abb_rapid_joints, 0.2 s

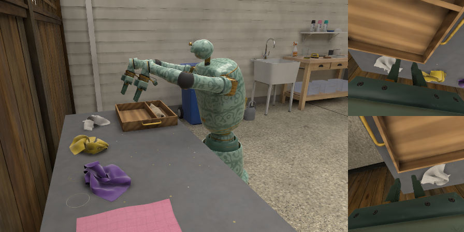R joints 119 33 -90 81 110 -98 79, 695 -189 151, 42 0 -91, -1 100 0, 29. L joints 120 18 -88 84 112 -105 99, 652 58 163, 42 0 -91, 1 100 0, 29. Torso joints 165. Base. Camera 897 1502 563, -30 -89 -33, -95 32 0
T_ROB_R: MoveAbsJ [118.9,32.8,-89.5,81.3,109.8,-97.7,78.5], vmax, fine, tool0;
T_ROB_R: g_MoveTo 28.9;
T_ROB_L: MoveAbsJ [120.4,17.9,-88.0,83.8,112.0,-105.1,98.6], vmax, fine, tool0;
T_ROB_L: g_MoveTo 28.8;
Set_torso [165.1];
Set_base [0.0,0.0,0.0];

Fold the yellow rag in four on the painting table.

T_ROB_R: MoveAbsJ [118.9,32.7,-89.6,81.2,109.8,-97.8,78.6], vmax, fine, tool0;
T_ROB_L: MoveAbsJ [120.3,18.0,-88.0,83.9,112.0,-105.0,98.5], vmax, fine, tool0;
Set_base [9.6,30.7,-0.1];
